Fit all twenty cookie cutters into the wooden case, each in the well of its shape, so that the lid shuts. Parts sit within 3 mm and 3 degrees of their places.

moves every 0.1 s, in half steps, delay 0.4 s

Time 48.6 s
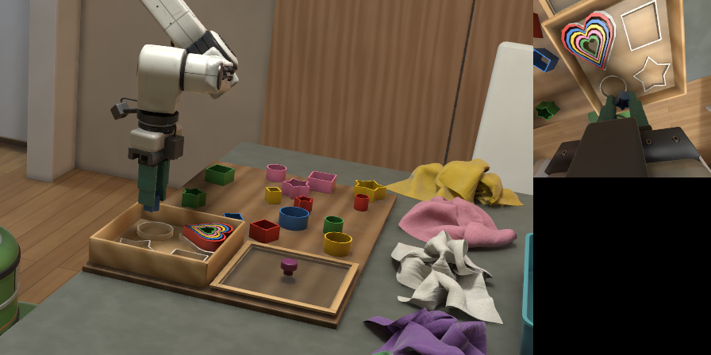C519 R464638608500600501454501411026e481589688

R499512494
R500510500
R500508500
hold
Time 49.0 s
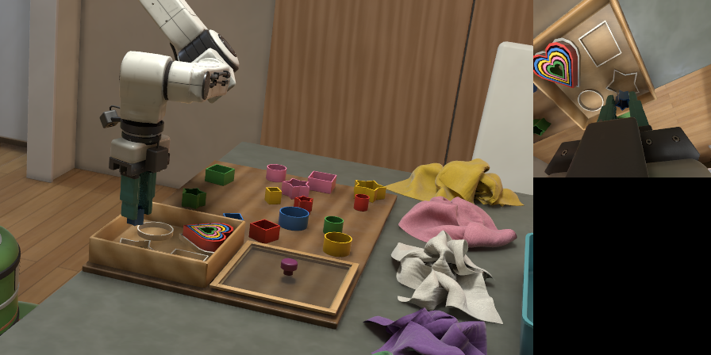C519 R461639597500600500445500416026e481586677

R500502500
hold
hold
R500500502
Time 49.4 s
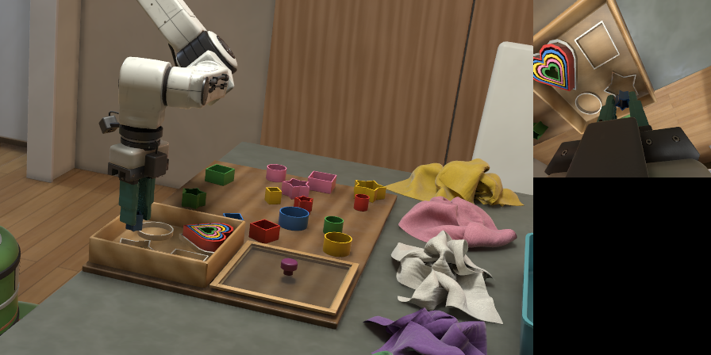C519 R461640596500600500445500416026e480587677

hold
R500500500
hold
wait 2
R500506500
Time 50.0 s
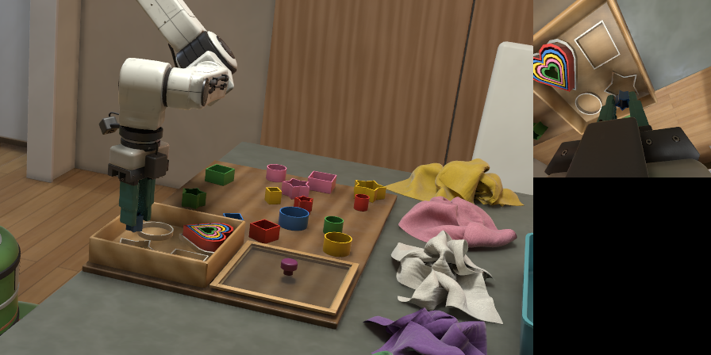C519 R461641596500600500445500416026e480587677

R502516500
R500522500500502500500
R500526500
R500530500
R500534500
R500528500
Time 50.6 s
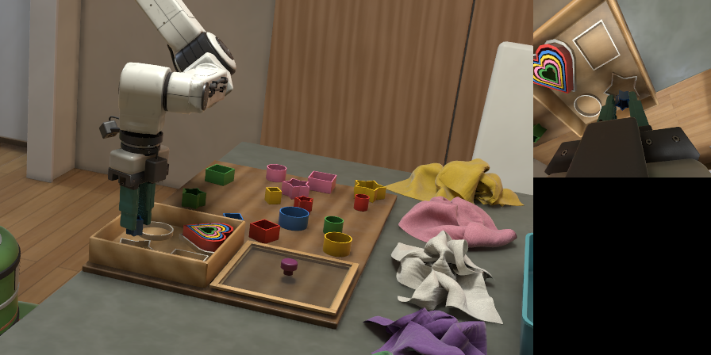C519 R461644596500600500445500417026e479588677

R500518500500500500510
R500506500500500500505
hold
hold
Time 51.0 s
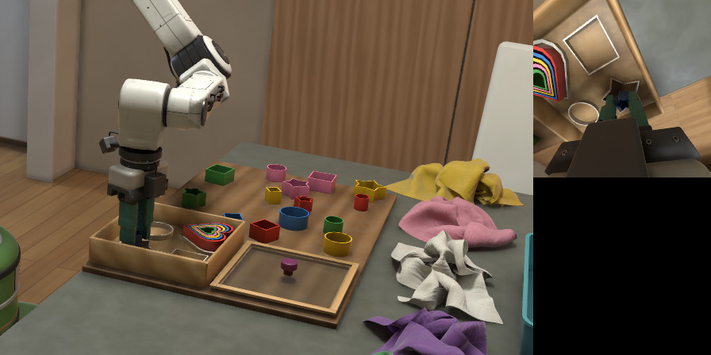C519 R461650596500600500444500417026e477590678

hold
hold
R500500500
hold
